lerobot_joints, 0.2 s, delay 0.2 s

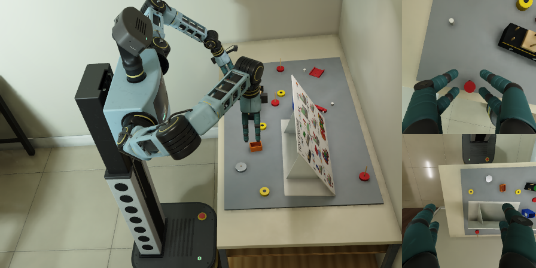R joints 136 35 -114 100 -54 90 147, 433 -130 1202, 0 0 -100, 0 100 0, 112, tips 19 -66 131, 19 66 131, -19 66 131, -19 -66 131. L joints 56 106 -97 104 -97 30 -75, 331 563 864, 33 7 -94, 22 -98 0, 36, tips 19 26 131, 19 -26 131, -19 -26 131, -19 26 131. Torso joints 758. Base. Camera 450 -1116 2213, -13 68 -72, 99 6 -13
{"right_j1.pos": 135.6, "right_j2.pos": 35.2, "right_j3.pos": -113.8, "right_j4.pos": 100.0, "right_j5.pos": -53.7, "right_j6.pos": 89.6, "right_j7.pos": 146.7, "right_grip.pos": 100, "right_thumb_x.pos": 18.6, "right_thumb_y.pos": -65.9, "right_thumb_z.pos": 131.2, "right_index_x.pos": 18.6, "right_index_y.pos": 65.7, "right_index_z.pos": 131.2, "right_middle_x.pos": -18.6, "right_middle_y.pos": 65.7, "right_middle_z.pos": 131.2, "right_ring_x.pos": -18.6, "right_ring_y.pos": -65.7, "right_ring_z.pos": 131.2, "left_j1.pos": 56.5, "left_j2.pos": 106.2, "left_j3.pos": -97.3, "left_j4.pos": 104.2, "left_j5.pos": -97.3, "left_j6.pos": 29.9, "left_j7.pos": -74.7, "left_grip.pos": 32, "left_thumb_x.pos": 18.6, "left_thumb_y.pos": 26.0, "left_thumb_z.pos": 130.9, "left_index_x.pos": 18.6, "left_index_y.pos": -26.2, "left_index_z.pos": 131.2, "left_middle_x.pos": -18.6, "left_middle_y.pos": -25.9, "left_middle_z.pos": 131.4, "left_ring_x.pos": -18.6, "left_ring_y.pos": 26.4, "left_ring_z.pos": 131.4, "t1.pos": 758.0, "forward.pos": 0.0, "left.pos": 0.0, "turn_left.pos": 0.0}

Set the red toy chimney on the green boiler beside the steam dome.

{"right_j1.pos": 135.6, "right_j2.pos": 35.2, "right_j3.pos": -113.8, "right_j4.pos": 100.0, "right_j5.pos": -53.7, "right_j6.pos": 89.5, "right_j7.pos": 146.7, "right_grip.pos": 100, "right_thumb_x.pos": 18.6, "right_thumb_y.pos": -65.8, "right_thumb_z.pos": 131.2, "right_index_x.pos": 18.6, "right_index_y.pos": 65.7, "right_index_z.pos": 131.2, "right_middle_x.pos": -18.6, "right_middle_y.pos": 65.7, "right_middle_z.pos": 131.2, "right_ring_x.pos": -18.6, "right_ring_y.pos": -65.7, "right_ring_z.pos": 131.2, "left_j1.pos": 56.1, "left_j2.pos": 105.1, "left_j3.pos": -97.9, "left_j4.pos": 103.3, "left_j5.pos": -97.7, "left_j6.pos": 29.0, "left_j7.pos": -73.9, "left_grip.pos": 32, "left_thumb_x.pos": 18.6, "left_thumb_y.pos": 26.1, "left_thumb_z.pos": 130.9, "left_index_x.pos": 18.6, "left_index_y.pos": -26.4, "left_index_z.pos": 131.2, "left_middle_x.pos": -18.6, "left_middle_y.pos": -26.0, "left_middle_z.pos": 131.3, "left_ring_x.pos": -18.6, "left_ring_y.pos": 26.5, "left_ring_z.pos": 131.4, "t1.pos": 757.9, "forward.pos": 0.0, "left.pos": 0.0, "turn_left.pos": 0.0}
